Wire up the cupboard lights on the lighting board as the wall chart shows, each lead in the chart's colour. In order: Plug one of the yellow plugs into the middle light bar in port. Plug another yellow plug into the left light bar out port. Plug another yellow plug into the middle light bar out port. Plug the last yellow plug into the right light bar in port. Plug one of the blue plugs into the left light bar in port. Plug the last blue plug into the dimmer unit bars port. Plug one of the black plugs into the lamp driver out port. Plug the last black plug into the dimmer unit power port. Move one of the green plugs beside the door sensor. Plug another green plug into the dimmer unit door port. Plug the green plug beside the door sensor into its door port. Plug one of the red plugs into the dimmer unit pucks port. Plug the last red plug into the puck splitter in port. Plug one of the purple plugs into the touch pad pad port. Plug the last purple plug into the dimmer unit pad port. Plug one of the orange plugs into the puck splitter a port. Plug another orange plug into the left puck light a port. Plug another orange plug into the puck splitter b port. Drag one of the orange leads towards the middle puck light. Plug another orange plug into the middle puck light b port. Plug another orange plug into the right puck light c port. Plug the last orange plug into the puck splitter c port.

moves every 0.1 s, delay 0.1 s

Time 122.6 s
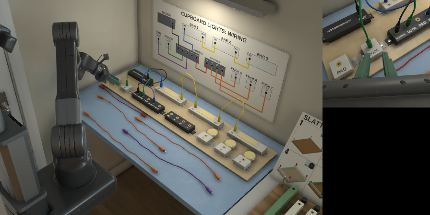C538 R448788674569570519526500404024e409681601

R484503496496521525500
R484504500498521527500
R486504502501521527500
R487504503502521526497
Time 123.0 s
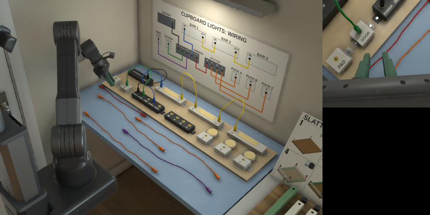C538 R441789673541591499496501400024e410680600

R488504505504521526500
R489504506507521525500
R490503506509522525500
R490503506511522524500
